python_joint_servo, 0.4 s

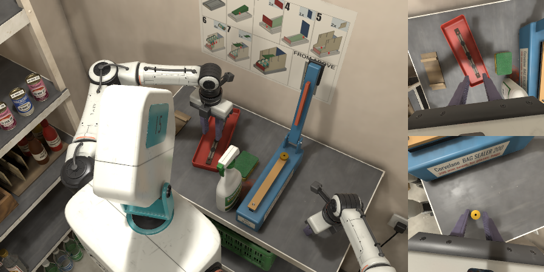R joints 94 54 -110 102 96 -61 -26, 478 -222 16, 8 24 -97, 94 -33 0, 40. L joints 100 42 -95 95 98 -91 63, 485 202 130, 0 0 -100, 16 -99 0, 40. Torso joints 397. Camera -146 -395 1253, 43 43 -79, 67 -74 -4
right.servo_j([1.649, 0.945, -1.913, 1.776, 1.674, -1.058, -0.452])
right.gripper.move(0.040)
left.servo_j([1.744, 0.726, -1.661, 1.665, 1.707, -1.584, 1.092])
left.gripper.move(0.040)
torso.move(0.397)

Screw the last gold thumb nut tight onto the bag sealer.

right.servo_j([1.658, 0.947, -1.907, 1.780, 1.681, -1.071, -0.455])
right.gripper.move(0.000)
